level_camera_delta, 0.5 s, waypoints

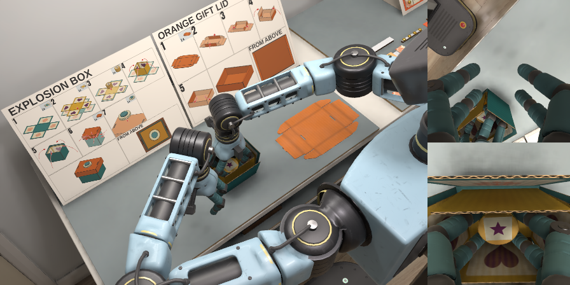R -33 986 658, 0 100 1, 81 0 59, 32, tips 19 -24 131, 19 24 131, -19 24 131, -19 -25 131. L -97 891 496, 0 100 1, -99 0 16, 43, tips 19 29 131, 19 -29 131, -19 -29 131, -19 29 131. Base. Camera 1870, -6 80 60, 100 8 0

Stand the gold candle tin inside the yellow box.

R501500501499501499503t500498500i500502500m500502500r500498500 L500500500500500500501t500499500i500499500m500499500r500501500 B500500500
